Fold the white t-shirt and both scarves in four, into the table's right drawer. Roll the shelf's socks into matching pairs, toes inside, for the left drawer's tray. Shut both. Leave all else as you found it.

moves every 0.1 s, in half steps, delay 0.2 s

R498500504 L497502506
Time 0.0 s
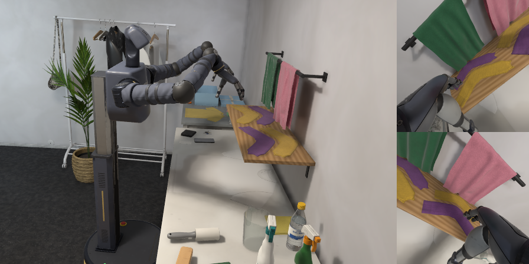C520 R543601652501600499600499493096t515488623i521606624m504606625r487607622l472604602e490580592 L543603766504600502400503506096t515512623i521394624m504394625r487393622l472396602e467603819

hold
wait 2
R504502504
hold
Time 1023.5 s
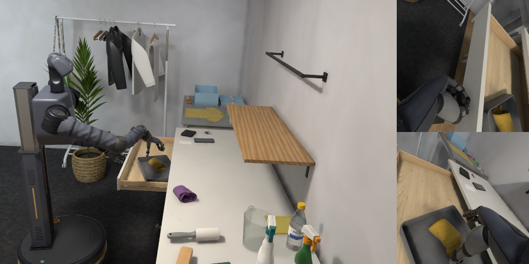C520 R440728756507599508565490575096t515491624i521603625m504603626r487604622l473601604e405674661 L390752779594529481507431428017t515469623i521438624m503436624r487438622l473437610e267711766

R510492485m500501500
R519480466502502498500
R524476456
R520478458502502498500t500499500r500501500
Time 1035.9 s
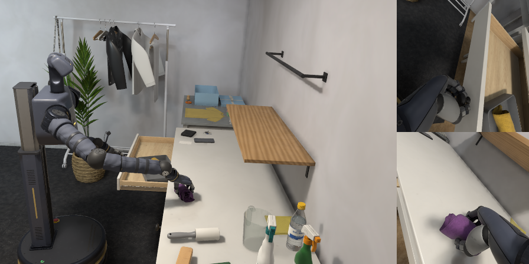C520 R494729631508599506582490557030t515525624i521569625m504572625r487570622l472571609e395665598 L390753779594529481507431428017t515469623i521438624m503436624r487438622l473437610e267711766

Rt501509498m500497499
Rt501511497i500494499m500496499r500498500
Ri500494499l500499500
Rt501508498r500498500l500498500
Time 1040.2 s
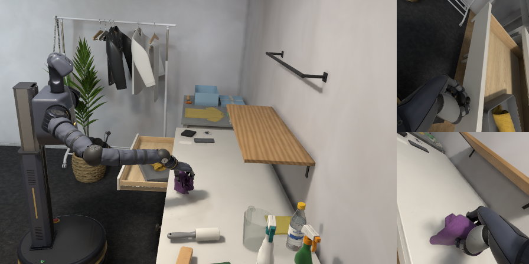C520 R493711635515598511581482556023t515528625i521566625m504566625r487567622l472568609e393658592 L390752779594528481506431428017t515468623i521438624m504436624r487438622l473437610e267711766

hold
hold
hold
hold
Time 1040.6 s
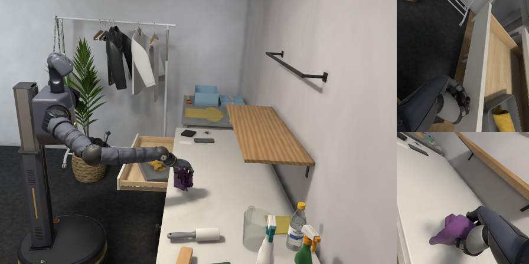C520 R493709638517598512580480556023t515528625i521566625m504566625r487567622l472568609e393657591 L390752779594528481506431428017t515468623i521438624m504436624r487438622l473437610e267711766

hold
hold
hold
Rt500501499
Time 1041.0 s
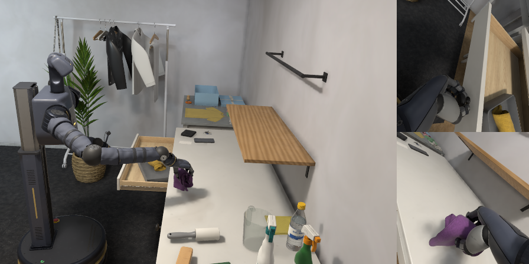C520 R493709638517598512580480556023t515528625i521566625m504566625r487567622l472568609e393657591 L390752779594528481506431428017t515468623i521438624m504436624r487438622l473437610e267711766

hold
hold
hold
hold
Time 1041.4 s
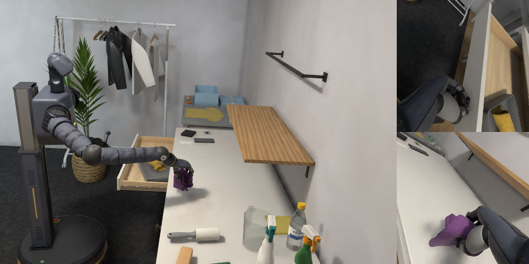C520 R493709638517598512580480556023t515528624i521566625m504566625r487567622l472568609e393657591 L390752779594528481506431428017t515468623i521438624m504436624r487438622l473437610e267711766

Rt500502500i500498500r500494500l500495500
Rt501507498i500496499m500498499
Rt501512497i499493498m500496499
Rl501498500
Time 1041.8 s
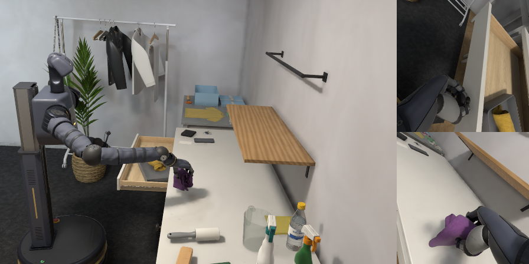C520 R493709638517598512580480556022t515529624i521565625m504566625r487564622l472566609e393657591 L390752779594528481506431428017t515468623i521438624m504436624r487438622l473437610e267711766

Rt500505499i500497499m500498500
Rt500502500i500499500r500498499l500498500
Rt500500501
Rt500499500
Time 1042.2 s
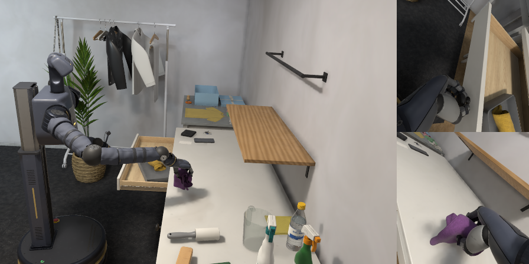C520 R493709638517598512580480556014t515534623i521562624m504563625r487561622l473563609e393657591 L390752779594528481506431428017t515468623i521438624m504436624r487438622l473437610e267711766

Rt500499500i500499500r500498500l500499500
hold
hold
Rt500500501 Lt503467485i499513497m501515492
Ri500500501
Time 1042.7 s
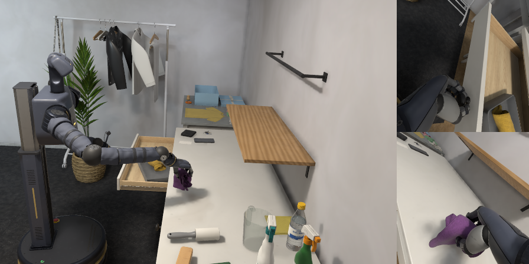C520 R493709638517598512580480556018t515531624i521563625m504563625r487559622l472561609e393657591 L390752779594528481506431428017t515468623i521438624m504436624r487438622l473437610e267711766

hold
Ri500499500r500499500l500499500
Rt500502499r500498500l500498500
hold
Rm500499501
Rt500502500
hold
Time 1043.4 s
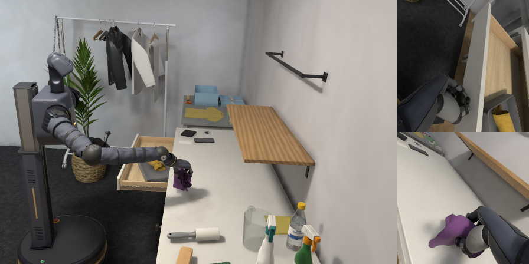C520 R493709638517598512580480556018t515530625i521563625m504562626r487558622l472559609e393657591 L390752779594528481507431428017t515469623i520438624m505436624r487438622l473437610e267711766

hold
Ri500499500
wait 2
R492500517i500498500r500499500l500499500
R489498533 L493508505
R488496543m500499500 L491508507
R485496547r501498500 L489508507
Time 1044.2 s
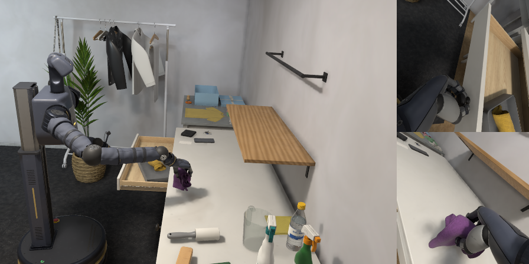C520 R492708640517598512580480556018t515530625i521562626m504562626r487557622l472558609e393657592 L390752779594528481506431428017t515468623i520438624m505436625r487438622l473437610e267711766

R483496549 L485508507
R481496548t500503499m500499499 L485508507
R481496548e496498496 L485508507
R481498550 L487508507
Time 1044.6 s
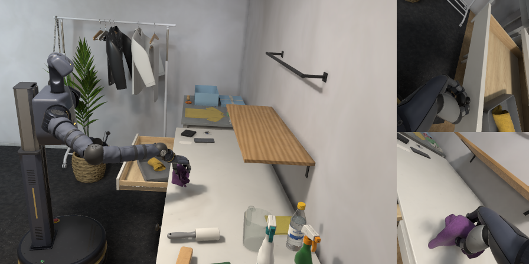C520 R489707649517598512580480556017t515530625i521562626m504562626r488556622l472558609e394657593 L388752779594528481506431428017t515469623i520438624m505436625r487438622l473437610e266710766

R479498552 L487508507
R477500552t500502500 L487508505
R477500552 L485508507
R477500554 L485508507
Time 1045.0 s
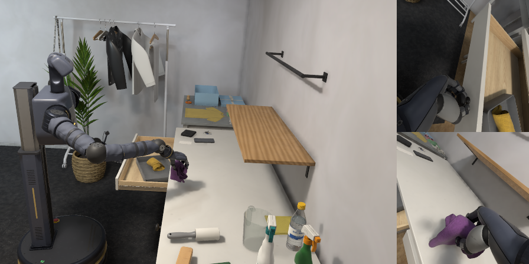C520 R486707659517598512580480556017t515530624i521562626m504561625r488556622l472558609e396656595 L387752779594528481506431428017t515468623i520438624m505436625r487438622l473437610e265709765

R474502556500500500500 L485508507
R470502557 L485508507t504467485i500512497m500515491
R468502561e495502493 L483508506e490496483
R464502563500500498500 L481508506
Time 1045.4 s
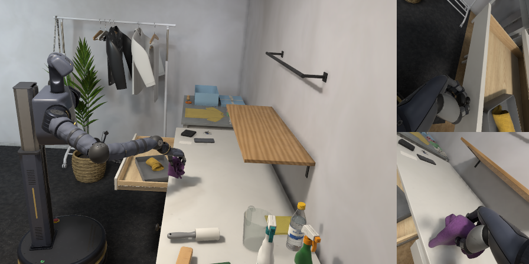C520 R481707670517598512581479556017t515530625i521562626m504561625r488556622l472558609e398658598 L385752779594528481506431428017t515469623i520438624m504436625r487438622l473437610e264709765

R462502565 L481506506
R460504564 L483506506
R459504566500500500500 L483506506
R457504566502500498500 L483506506
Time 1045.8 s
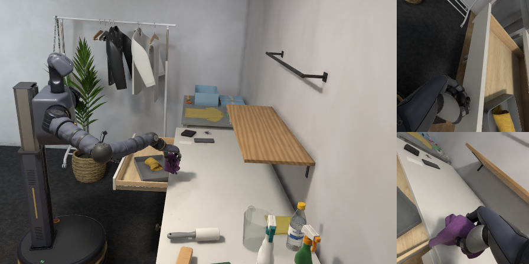C520 R474707683518598512580478555017t515530625i521562626m504561625r488556622l472558609e400659602 L383752779594529481507431428017t515468623i521438624m504436624r487438622l473437610e262707765

R457504566 L483506506
R460504564e498508502 L483506506
R462506565e500506504 L485506507
R464506563500500498500 L485508507
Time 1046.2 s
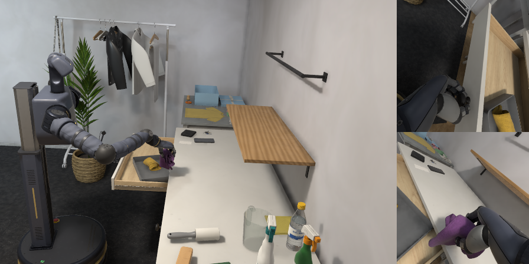C520 R466707696519597513580477555017t515530625i521562626m504561625r488556622l472558609e402663608 L381752779594529481507431428017t515468623i521438624m504436624r487438622l473437610e260706765

R466506561 L487506507
R472504560 L487506507
R476504556 L489506505
R481506552500500498500 L489506505
